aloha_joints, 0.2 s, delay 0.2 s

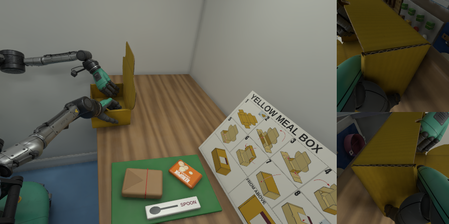R joints 89 37 -95 99 48 -30 -15, 600 0 832, 65 -3 -76, 9 99 4, 4, tips 15 39 123, 21 57 124, 4 58 124, -13 59 120, -28 61 109. L joints 45 42 -27 90 72 -62 -94, 630 230 824, 68 8 -73, 7 98 17, 4, tips 12 -39 123, 21 -58 124, 5 -57 124, -13 -56 120, -27 -58 109. Torso joints 191. Base. Camera 500 -640 1350, 39 72 -58, 91 -39 13
[0.778, 0.739, -0.476, 1.573, 1.260, -1.083, -1.646, 0.04, 0.012, -0.039, 0.123, 0.021, -0.058, 0.124, 0.005, -0.057, 0.124, -0.013, -0.056, 0.120, -0.027, -0.058, 0.109, 1.547, 0.643, -1.655, 1.723, 0.834, -0.530, -0.265, 0.04, 0.015, 0.039, 0.123, 0.021, 0.057, 0.124, 0.004, 0.058, 0.124, -0.013, 0.059, 0.120, -0.028, 0.061, 0.109, 0.191, 0.000, 0.000, 0.000]

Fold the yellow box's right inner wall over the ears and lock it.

[0.766, 0.724, -0.487, 1.540, 1.266, -1.068, -1.688, 0.00, 0.019, -0.068, 0.109, 0.020, -0.046, 0.119, 0.004, -0.052, 0.122, -0.012, -0.055, 0.120, -0.027, -0.058, 0.109, 1.523, 0.613, -1.664, 1.681, 0.787, -0.539, -0.258, 0.00, 0.019, 0.067, 0.109, 0.020, 0.045, 0.119, 0.004, 0.051, 0.122, -0.012, 0.058, 0.120, -0.028, 0.061, 0.109, 0.190, 0.000, 0.000, 0.001]
